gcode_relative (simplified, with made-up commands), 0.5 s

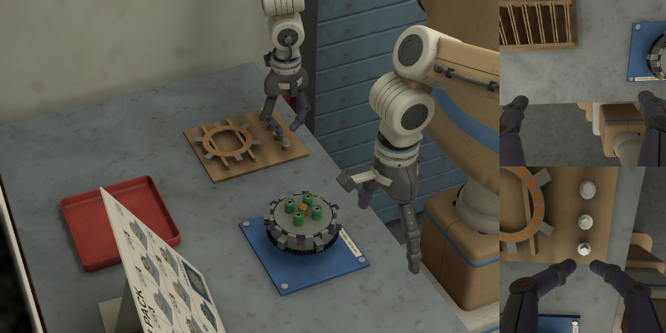R 277 -341 72, 0 0 -100, -100 0 0, 15, tips 0 -16 146, 0 16 147. L 346 170 249, 0 0 -100, 0 -100 0, 126, tips 0 75 146, 0 -74 147. Base. Camera 862 920 1128, -28 -71 -64, -92 39 -3

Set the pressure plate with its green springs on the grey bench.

T1 G91 G1 X33.7 Y98.0 Z56.4 A0.0 B0.0 C0.0 S24.3
T1 M100 (thumb) 0.0 -2.7 0.0
T1 M100 (index) 0.0 2.9 -0.1
T2 G91 G1 X0.3 Y0.4 Z-0.1
